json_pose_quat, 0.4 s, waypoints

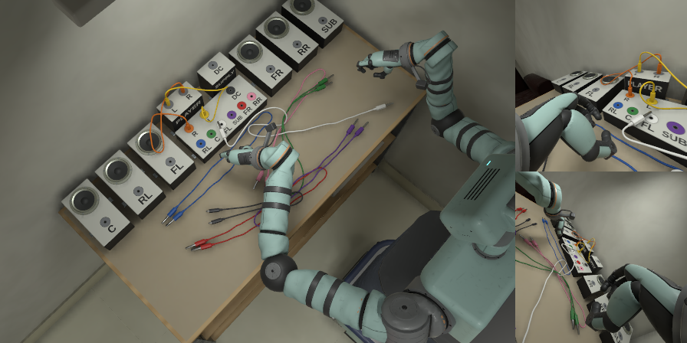R 562 -237 231, 22 13 -97, 84 49 26, 12, tips 14 22 90, 14 57 92, 6 36 62. L 714 139 100, 51 -27 -82, -50 -86 -2, 12, tips 14 -22 90, 14 -57 91, 5 -37 62. Base. Camera 296 486 1421, 23 -24 -94, -73 -68 0
{"right": {"position": [0.562, -0.237, 0.231], "rotation": [0.063, 0.494, 0.860, 0.113], "gripper": 0.012, "thumb": [0.014, 0.022, 0.090], "index": [0.014, 0.057, 0.092], "middle": [0.006, 0.036, 0.062]}, "left": {"position": [0.714, 0.139, 0.100], "rotation": [0.069, 0.919, -0.251, 0.296], "gripper": 0.012, "thumb": [0.014, -0.022, 0.090], "index": [0.014, -0.057, 0.091], "middle": [0.005, -0.037, 0.062]}, "base": [0.000, 0.000, 0.000]}

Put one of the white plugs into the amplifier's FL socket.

{"right": {"index": [0.015, 0.058, 0.092], "middle": [0.006, 0.037, 0.062]}, "left": {"position": [0.767, 0.128, 0.088], "rotation": [0.066, 0.924, -0.200, 0.318], "gripper": 0.013, "index": [0.014, -0.058, 0.091], "middle": [0.005, -0.036, 0.062]}}
